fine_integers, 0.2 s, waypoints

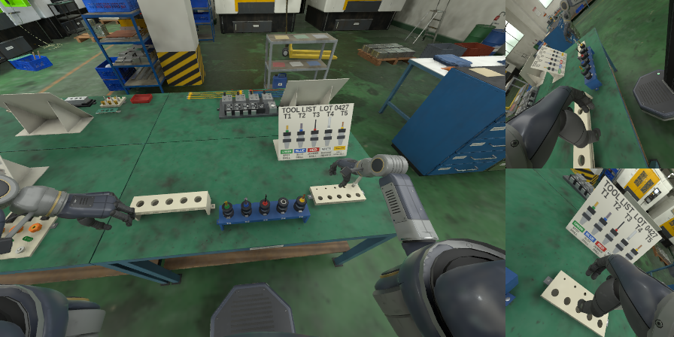R 507 -405 163, -1 0 -100, 100 8 -1, 50, tips 15 14 125, 24 79 125, 7 79 125, -10 41 66, -21 39 60. L 341 373 255, 0 0 -100, -25 97 0, 40, tips 15 -19 124, 24 -74 125, 7 -74 125, -10 -40 66, -21 -39 60. Base. Camera 109 -7 743, 64 -6 -77, -9 -100 0
50670,-40512,16265,-21202,-23079,55,4995,1494,1442,12455,2358,7933,12535,671,7940,12497,-1006,4056,6611,-2117,3941,5962,34060,37326,25547,3974,-31162,2,3992,1463,-1944,12396,2353,-7425,12542,664,-7447,12541,-954,-4042,6639,-2103,-3868,5981,0,0,0

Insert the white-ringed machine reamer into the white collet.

52020,-45740,14407,-21254,-23111,68,5005,1445,1387,12490,2353,7916,12533,667,7923,12493,-1008,4056,6549,-2173,3952,5918,34052,37338,25554,3972,-31159,4,4023,1472,-1895,12399,2360,-7392,12540,667,-7441,12544,-957,-4052,6591,-2126,-3912,5937,-4,-13,-2
